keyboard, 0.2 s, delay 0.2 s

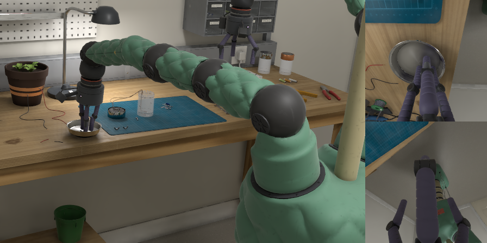R 207 464 1887, 0 100 0, 83 0 56, 102. L -244 689 1778, -7 99 8, 84 10 -53, 17. Camera 719, 3 34 94, 100 -8 0

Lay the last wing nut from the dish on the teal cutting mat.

L> x17
